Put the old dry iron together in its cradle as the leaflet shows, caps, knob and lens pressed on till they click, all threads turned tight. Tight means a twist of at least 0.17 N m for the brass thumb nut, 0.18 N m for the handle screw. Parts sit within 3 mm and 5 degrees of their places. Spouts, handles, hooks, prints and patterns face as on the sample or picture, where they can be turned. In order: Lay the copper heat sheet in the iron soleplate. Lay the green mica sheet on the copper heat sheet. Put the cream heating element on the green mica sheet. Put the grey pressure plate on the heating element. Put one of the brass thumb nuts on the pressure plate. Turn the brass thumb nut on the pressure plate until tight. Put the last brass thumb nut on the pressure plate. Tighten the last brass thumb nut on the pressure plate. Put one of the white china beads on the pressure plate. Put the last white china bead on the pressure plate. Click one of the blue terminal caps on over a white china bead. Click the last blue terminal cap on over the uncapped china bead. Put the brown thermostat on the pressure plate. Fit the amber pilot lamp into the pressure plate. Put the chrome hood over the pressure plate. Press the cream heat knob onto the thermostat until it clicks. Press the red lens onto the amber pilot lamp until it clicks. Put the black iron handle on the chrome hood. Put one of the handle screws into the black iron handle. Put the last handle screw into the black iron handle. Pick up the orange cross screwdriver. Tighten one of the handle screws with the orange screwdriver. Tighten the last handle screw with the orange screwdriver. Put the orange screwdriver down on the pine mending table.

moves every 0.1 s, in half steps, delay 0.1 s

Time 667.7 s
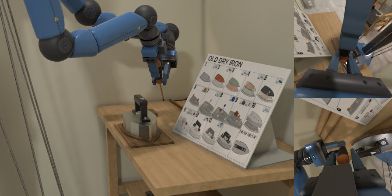C513 R507573669515582555478557421048e438540588 L509586675480568429404500527026e446523695

R490446463
R491454468
R494468478
R497482488
R499492494
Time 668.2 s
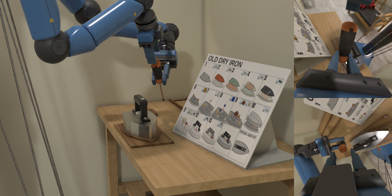C513 R505560661515582555478557421048e435541585 L509586675480568429404500527026e446523695

hold
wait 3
L499500502
L495502511501502498500
L489508525503504500500
L480518545508510499500
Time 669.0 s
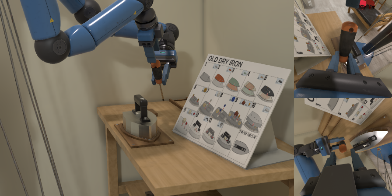C513 R505560660515582555478557421048e435541585 L508586676480568430404501528026e446524695

L471526563514518495500
L467530572518524493500
L466530574520528493500
L467530575522528491500
L468530574521528488500
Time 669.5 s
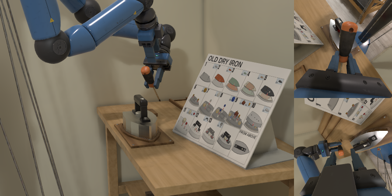C513 R505560661515582555478557421048e435541585 L501593693472578443410500544026e446523699

L468530574519530487500
L468530574519530487500
L470532575518528486500
L472530576516528485500
L471528573516528485500
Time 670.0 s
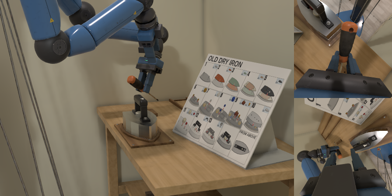C513 R505560660515582555478557421048e435541585 L492602714471590467426501567026e440526701

L471528573516528485500
L471530573516528482500
L474528573514528481500
L475528571511528481500
L475530571511528481500
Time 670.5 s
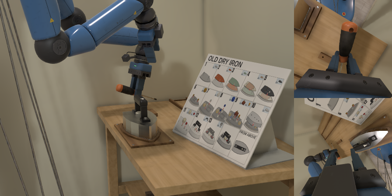C513 R505560661515582555478557421048e435541585 L484610734480597487447500585026e431531702

L475532571511528481500
L474532570510528480500
L476534567507524480500
L478536561506520485500
L486532539504512491500
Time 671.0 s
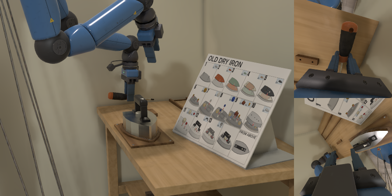C513 R505560661515582555478557421048e435541585 L477619754496600498470500595026e423533705

L494526518
L499520504
L500512500
L501506498
L500504497500500500516
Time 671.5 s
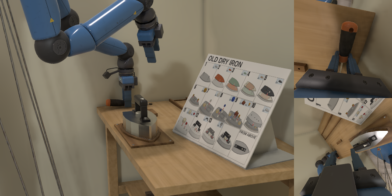C513 R505560661515582555478557421048e435541585 L475627760500600500475500597026e424531709

hold
hold
hold
hold
hold
